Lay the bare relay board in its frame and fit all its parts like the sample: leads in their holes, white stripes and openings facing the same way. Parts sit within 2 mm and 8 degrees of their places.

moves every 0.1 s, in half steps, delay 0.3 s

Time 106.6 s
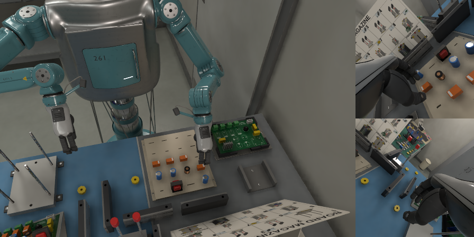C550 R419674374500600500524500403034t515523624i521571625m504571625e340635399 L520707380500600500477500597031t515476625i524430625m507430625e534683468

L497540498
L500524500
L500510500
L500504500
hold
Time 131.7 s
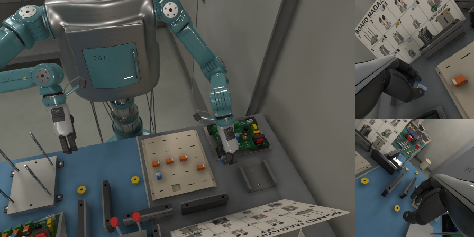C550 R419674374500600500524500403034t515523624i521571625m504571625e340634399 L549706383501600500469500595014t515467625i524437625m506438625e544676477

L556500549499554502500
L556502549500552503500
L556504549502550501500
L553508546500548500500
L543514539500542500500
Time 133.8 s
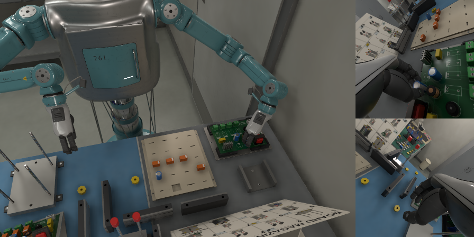C550 R419674374500600500524500403034t515523624i521571625m504571625e340634399 L574713406500600500553500585014t515467625i524437625m506438625e557664487

Lt500499500i500500501m500501500
Lt500501500i500499500m500499500
Lt500501500i500498500m500498500
L500500500t500502500i500498500m500497500
L498498499t500502500i500497500m500497500
L498496499t500508500i500494500m500494500
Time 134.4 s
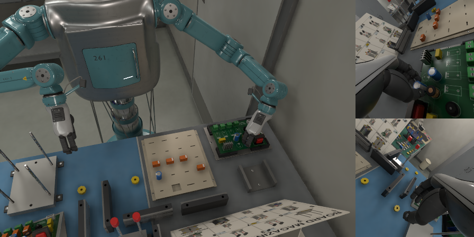C550 R419674374500600500524500403034t515523624i521571625m504571625e340634399 L574713406500600500553500585018t515469625i524436626m506437625e557664487

L498492499t500506500i500496500m500496500
L497480498500494500500
L489468495500486500500
L466468485500476500500
L437472474500466500500
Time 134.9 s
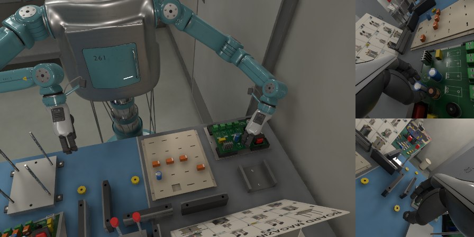C550 R419674374500600500524500403034t515523624i521571625m504571625e340634399 L573712405500600500552500585030t515475625i524430626m506430625e557663488

L412480465500458500500
L401484459499452502500e481528499
L395490457499448502500e470542480
L393494456499446502500e460550460
L394494455499444502500e447556444
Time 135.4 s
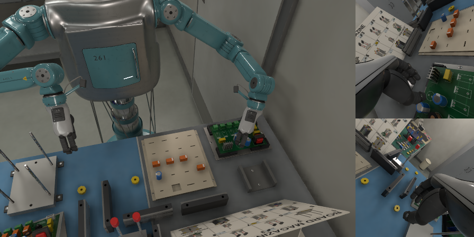C550 R419674374500600500524500403034t515523624i521571625m504571625e340634399 L559705399501600500526499596031t515476625i524430626m506430625e556665491

L394494455500442500500
L394498455500442500500
L394500455498442499500
L396502456498442499500
L396504456500444500500
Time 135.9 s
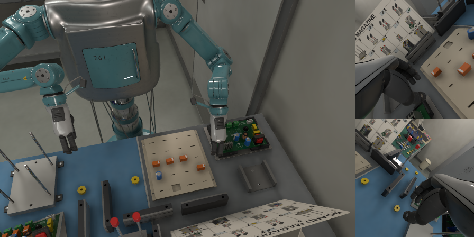C550 R419674374500600500524500403034t515523624i521571625m504571625e340634399 L531703388500600501477499597031t515476625i524430626m506430625e540680476

L394508455500448500500
L394510455500450497500
L398516457500454497500
L406524463500460500500
L436538475500472500500e435488470
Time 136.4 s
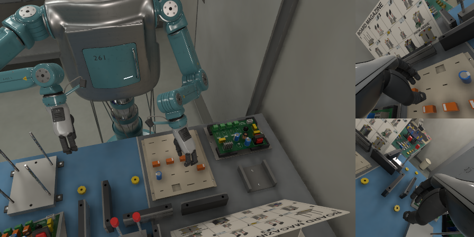C550 R419674374500600500524500403034t515523624i521571625m504571625e340634399 L503705376499600500432499574031t515476625i524430626m506430625e512685453

L468546486498482499500e473492485
L491542496e500498497
L497528498499498502500e507500500
L500514500
hold
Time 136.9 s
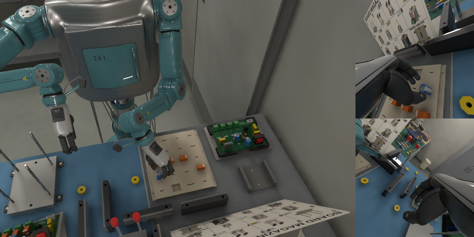C550 R419674374500600500524500403034t515523624i521571625m504571625e340634399 L486713369501600500414500552031t515476625i524430626m506430625e497682445

hold
hold
L502500501t500492500i500506500m500505500
hold
Lt500492500i500507500m500505500
Lt500494500i500507500m500505500
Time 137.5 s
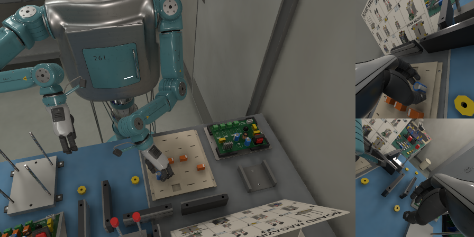C550 R419674374500600500524500403034t515523624i521571625m504571625e340634399 L486716369500600500414500552030t515476625i524430626m506431625e498683445

Lt500499500i500505500m500505500
Lt500499499i499501499m500506500
L500492500t501492498i499504499m500501499
L503482502500502500500t501486496i499506498m500502498
L514470505500512500500
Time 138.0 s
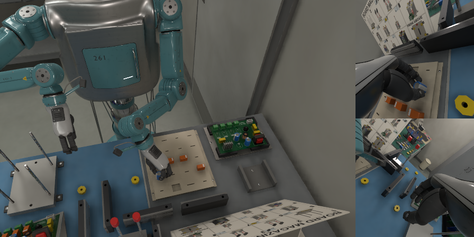C550 R419674374500600500524500403034t515523624i521571625m504571625e340634399 L486716369500600500414500552016t515470626i525438626m506438626e498683445

L529462511500524500500t501489497m500504498
L552462523500536500500
L574466532500542500500t502489497i498507498m500505498
L586472536502546501500t502487497i498508498e604500554
L589478538502548501500t502486496m500506498e608490562
